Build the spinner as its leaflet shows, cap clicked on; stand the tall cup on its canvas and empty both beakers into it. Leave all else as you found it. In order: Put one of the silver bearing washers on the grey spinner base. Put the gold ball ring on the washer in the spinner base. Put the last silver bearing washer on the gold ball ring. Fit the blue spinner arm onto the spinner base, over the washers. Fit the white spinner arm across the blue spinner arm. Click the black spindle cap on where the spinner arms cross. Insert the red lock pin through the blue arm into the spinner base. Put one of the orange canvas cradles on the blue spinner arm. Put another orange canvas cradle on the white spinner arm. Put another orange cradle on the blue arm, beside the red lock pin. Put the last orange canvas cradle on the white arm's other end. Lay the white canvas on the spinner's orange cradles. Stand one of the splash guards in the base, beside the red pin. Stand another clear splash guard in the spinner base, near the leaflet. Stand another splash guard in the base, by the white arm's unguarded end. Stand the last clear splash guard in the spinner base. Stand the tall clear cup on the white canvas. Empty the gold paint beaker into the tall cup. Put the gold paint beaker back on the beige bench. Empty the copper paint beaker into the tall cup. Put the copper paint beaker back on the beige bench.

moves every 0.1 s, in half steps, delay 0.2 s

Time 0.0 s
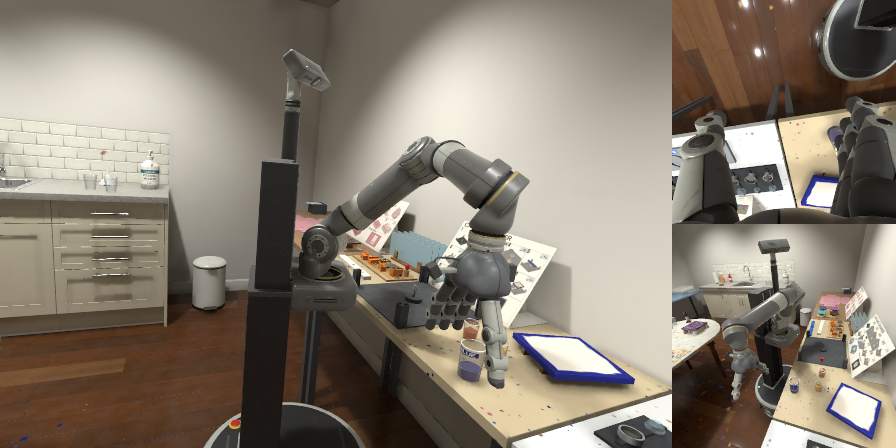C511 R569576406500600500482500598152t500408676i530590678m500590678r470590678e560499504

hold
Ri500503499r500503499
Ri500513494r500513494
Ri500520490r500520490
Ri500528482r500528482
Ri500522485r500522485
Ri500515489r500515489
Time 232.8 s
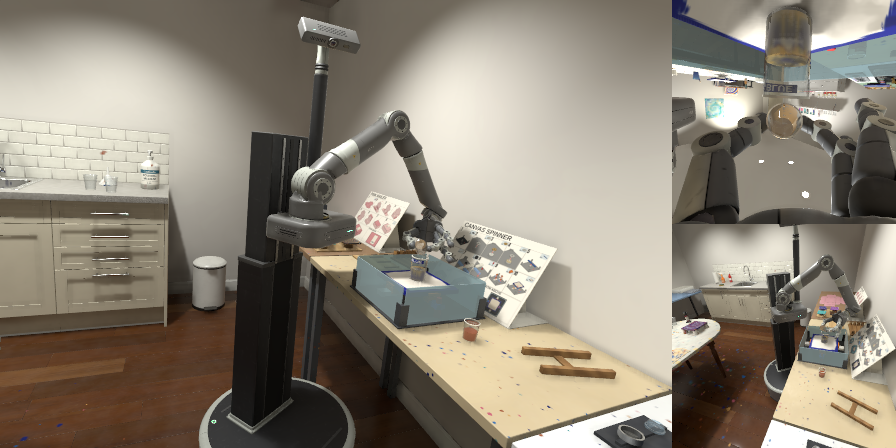C511 R582573565467529410594500465035t500469675i530600674m500528678r470594676e550473608

hold
hold
hold
hold
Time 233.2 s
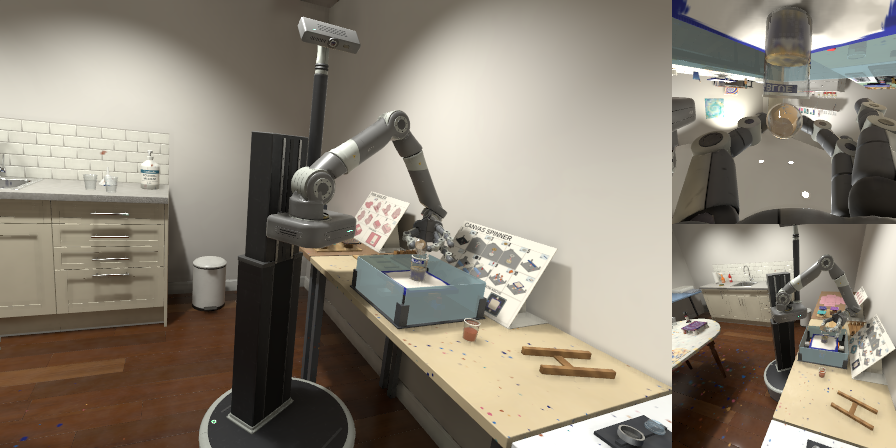C511 R582573565467529410594500465035t500469675i530600674m500528678r470594676e550473608

hold
hold
hold
hold
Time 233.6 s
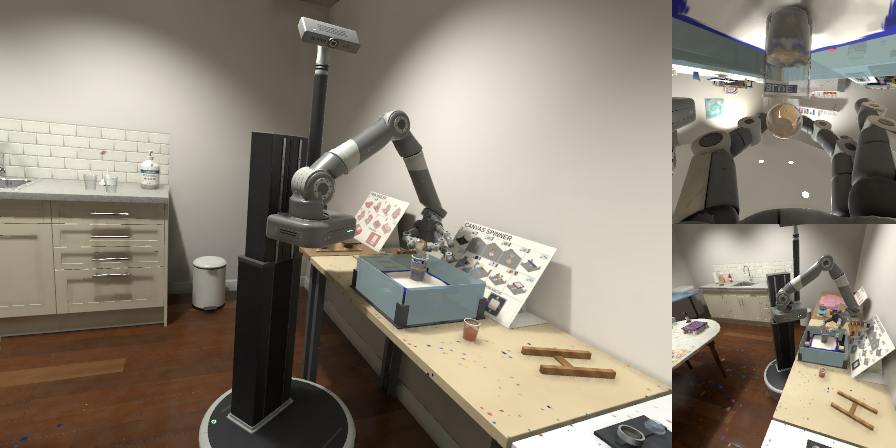C511 R582573565467529410594500465035t500469675i530600674m500528678r470594676e550473608

hold
hold
hold
hold
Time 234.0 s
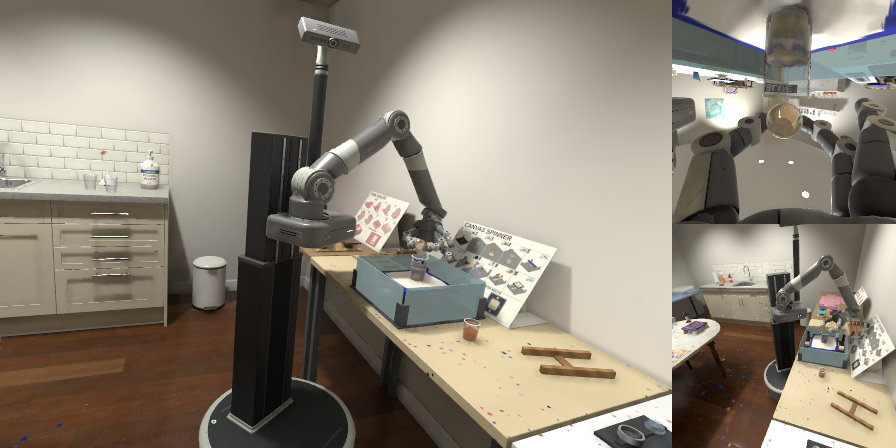C511 R582573565467529410594500465035t500469675i530600674m500528678r470594676e550473608

hold
R497498492523500490500
R494496483544498481500
R490490477555498477500
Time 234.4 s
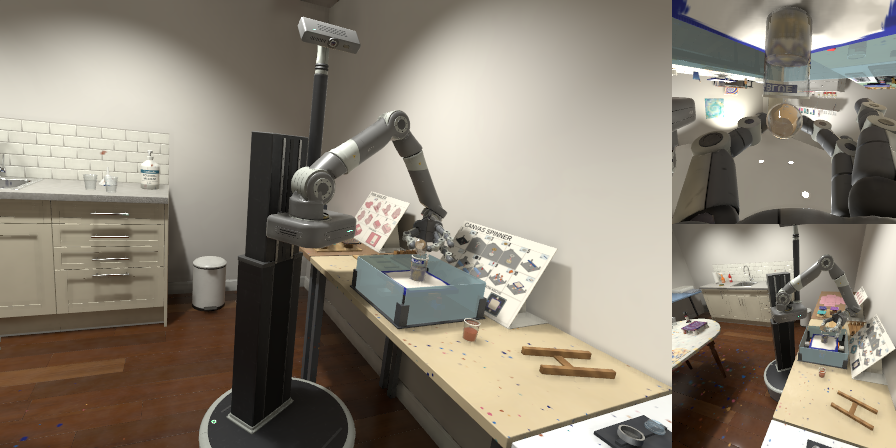C511 R582573565468536412594500465035t500469675i530600674m500528678r470594676e549469604

R491492479559500476500
R493494484562502475500
R494494483560502474500
R492492482559500476500
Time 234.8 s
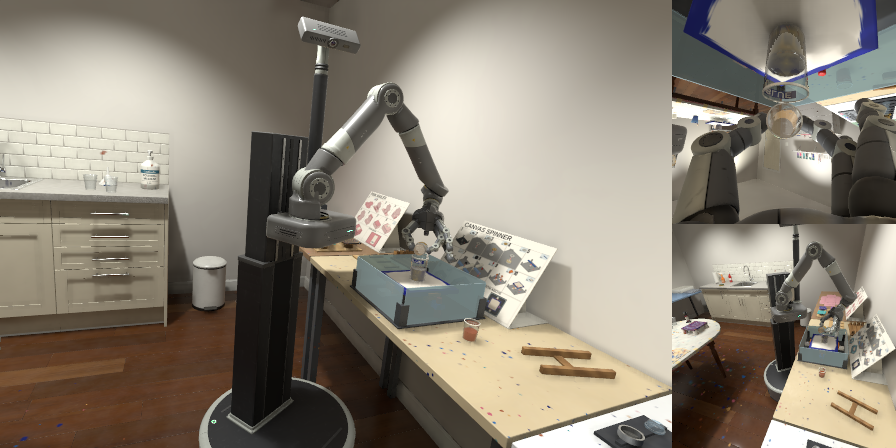C511 R581573561478573436594498465035t500469675i530600674m500528678r470594676e534448583

R491492484561500477500
R493492484561502477500
R494492483559502476500
R499492482552502478500
